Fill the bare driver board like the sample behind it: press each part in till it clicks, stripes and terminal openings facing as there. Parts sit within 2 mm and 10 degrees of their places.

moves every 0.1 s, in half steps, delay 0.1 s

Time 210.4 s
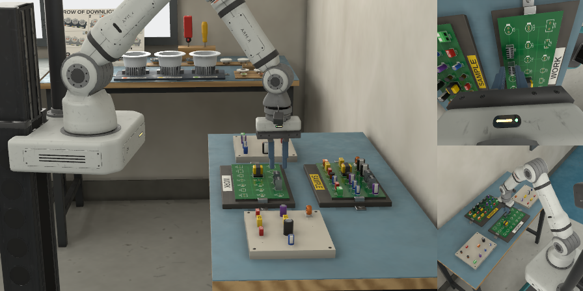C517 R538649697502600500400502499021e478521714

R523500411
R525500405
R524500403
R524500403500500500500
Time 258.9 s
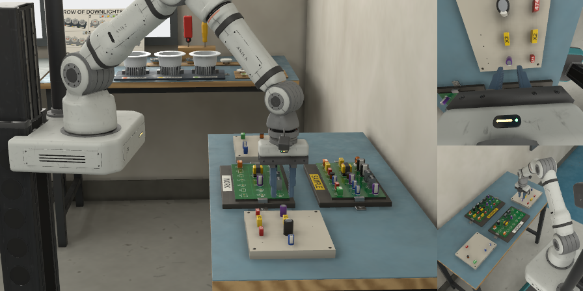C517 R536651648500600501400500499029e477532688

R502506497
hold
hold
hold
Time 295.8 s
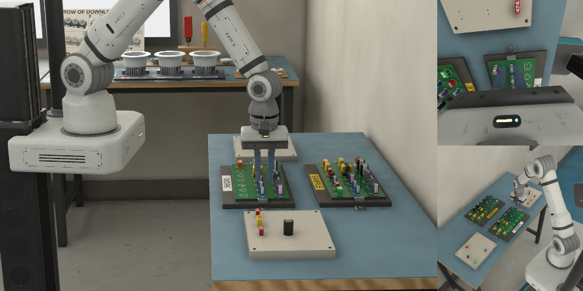C517 R527649671501600500400501498018e472521700

R518498404
R517500399
R518500397
R518500397
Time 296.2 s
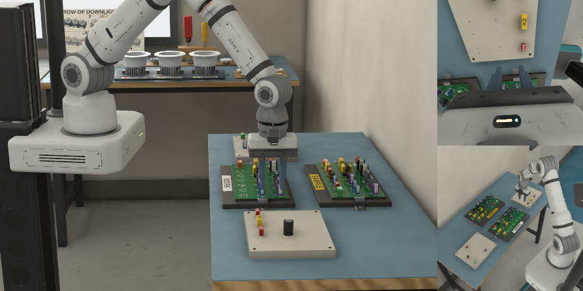C517 R531649653500600500400500498035e473526692

R518500397
R517500399
R516504407
R515512422
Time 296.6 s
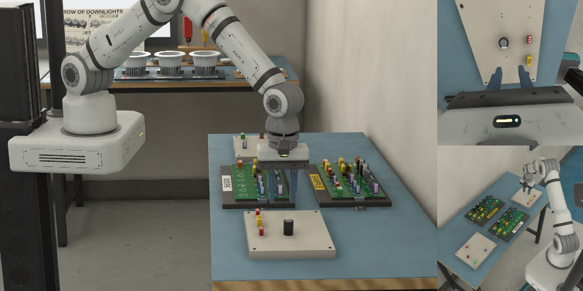C517 R535649629501600501400501498035e475539679

R511516444
R508518466
R503514482
R500508493
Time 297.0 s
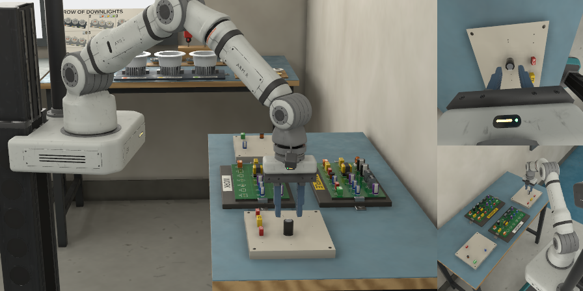C517 R537652621501600500400501498035e477545674

hold
hold
hold
R500514503
R500528503
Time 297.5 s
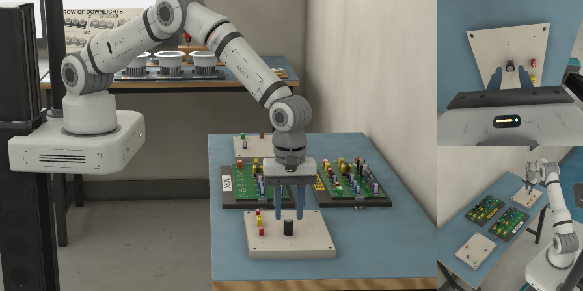C517 R537653621501600500400501498035e477546674

R500538500
R501536498
R500528500
R500514500
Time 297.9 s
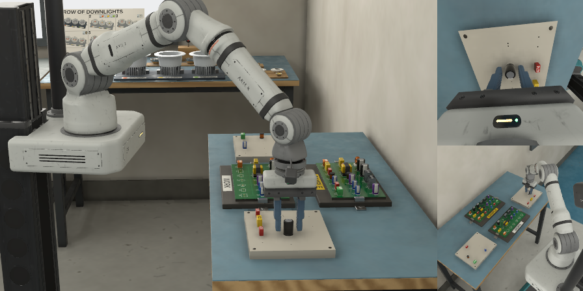C517 R537660621501600500400501498035e478550673

R499506502
hold
hold
R500498500500500500465
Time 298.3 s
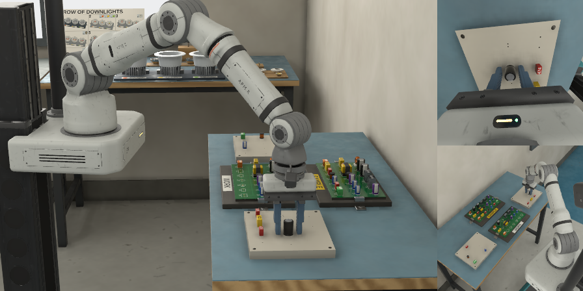C517 R537662621501600500400501498035e479551672

hold
hold
R500500500
hold
hold
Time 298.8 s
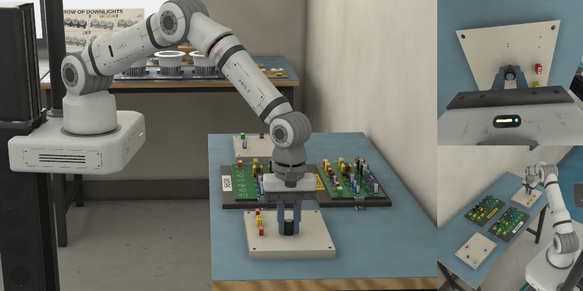C517 R537662621501600500400501498021e479551672

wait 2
R500486500
R500470500
R499450502500498500500
R500438507500492500500
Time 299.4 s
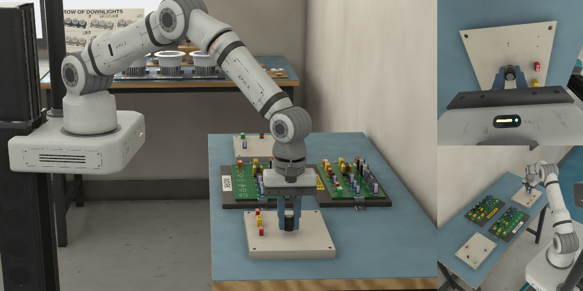C517 R537658621501600500400501498020e478550673

R499440522500480500500
R500452537500466500500
R500472554500446500500
R499490569500430500500
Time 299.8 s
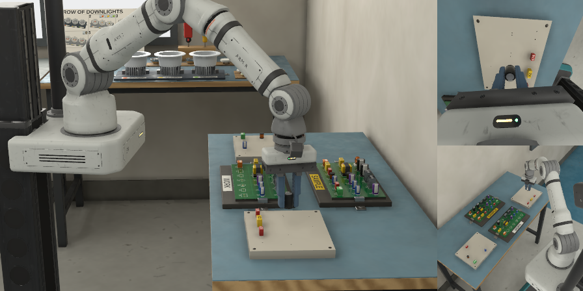C517 R537647626501600500402501480020e476541677

R500498582500422500500
R499500586499418502500
R501500587500414503500
R501500587502414501500
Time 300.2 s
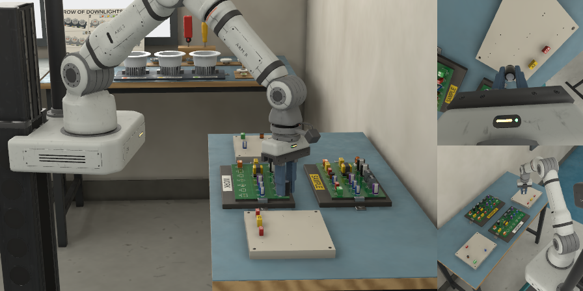C517 R537646646500600500435500424020e476531688

R501498587500414500500
R499498586500414500500
R499500586500414500500
R499500586502414501500
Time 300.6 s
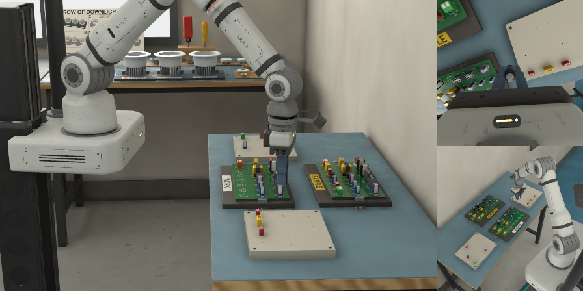C517 R537646662501600500484500401020e476526695

R501500587502414501500
R501498587500416500500
R501500587500416500500
R499500586500414500500
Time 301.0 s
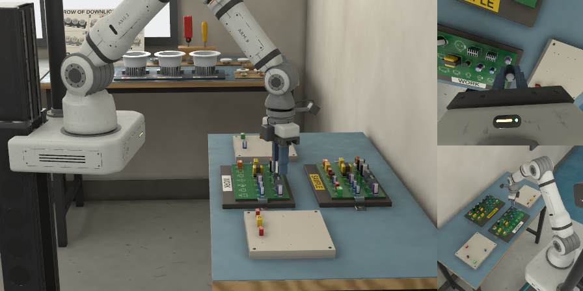C517 R537646680501600500545500411020e476522704

R501500587500414500500
R499500586500414500500
R500498584502416501500
R501500580502422501500
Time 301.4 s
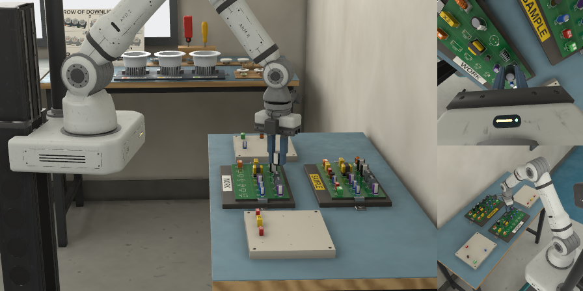C517 R536646700500600500592500461020e476518716

R499512569500434500500
R498524553500448500500
R499536532502466501500
R501542516503482500500
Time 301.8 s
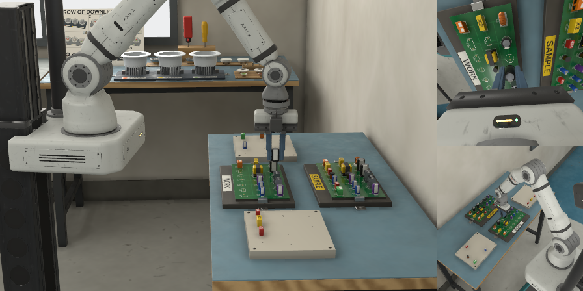C517 R536649711500600500600500497020e477518721

R501540506501494498500
R499532502
R500520500
R500512500
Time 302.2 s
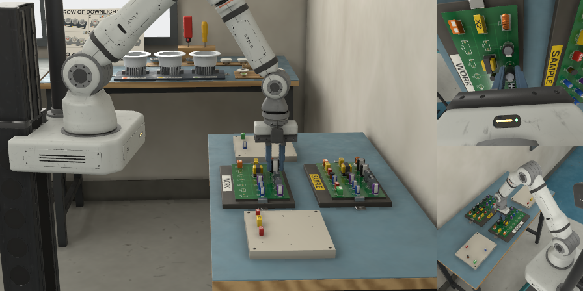C517 R536657713500600501600500502020e482523721

R500506500
hold
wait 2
R500502500
R500506500
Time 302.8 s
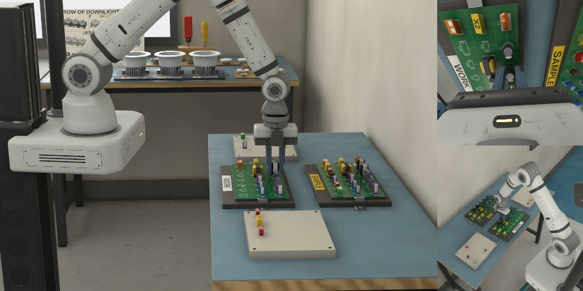C517 R536659713500600501600500502020e483524721

R500510500
R500512500
hold
hold
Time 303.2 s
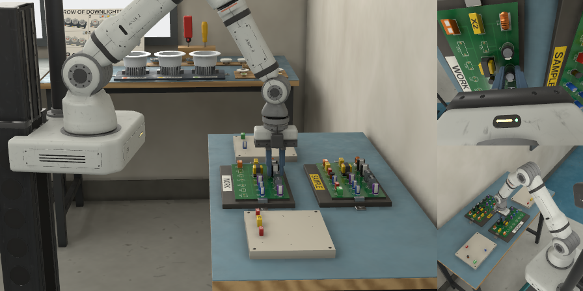C517 R536660713500600501600500502020e484525721

hold
R500508500
R500514500
R500520500
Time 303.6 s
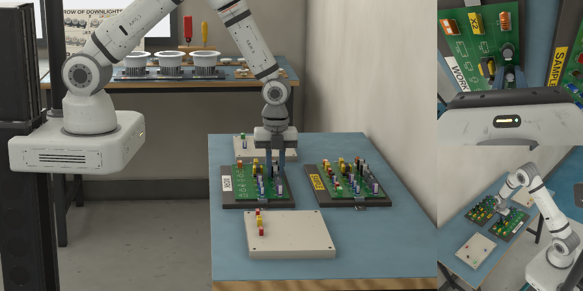C517 R536661713500600501600500502020e484525721

R500522500
R500518500
R500512500
R500504500
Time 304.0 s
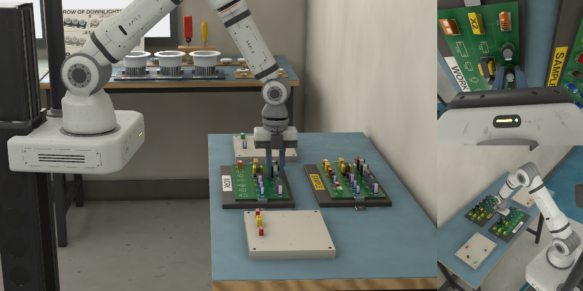C517 R536661713500600501600500502020e485526721

R500498500
R500496500
hold
hold
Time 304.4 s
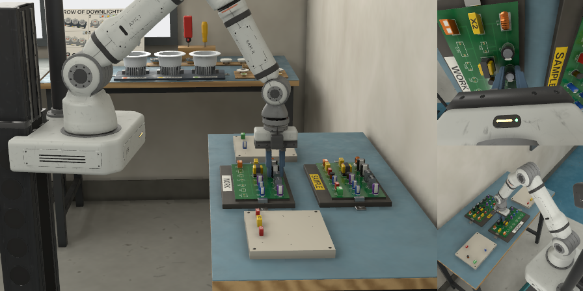C517 R536661713500600501600500502020e484525721

R500496500500500500510
R500496500500500500507
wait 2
R500492500
R500480500
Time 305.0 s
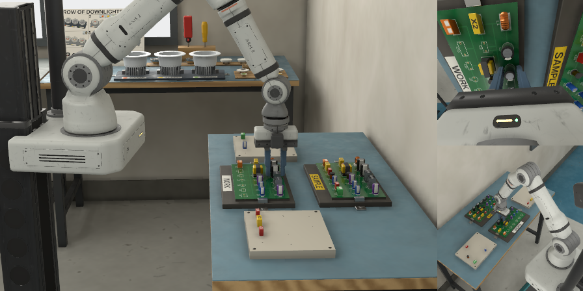C517 R536660713500600501600500502027e484525721

R499466502
R500452507
R502452521
R505464541
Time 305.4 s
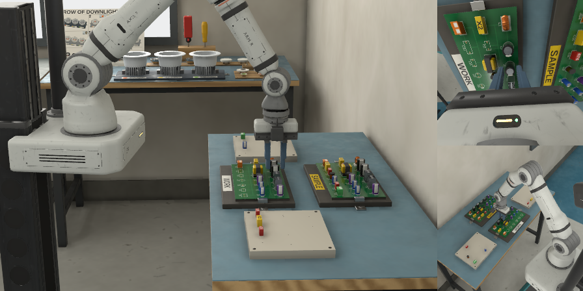C517 R536654713500600501600500502027e480521722

R508480563500500500495
R513492584
R515498598
R516500603
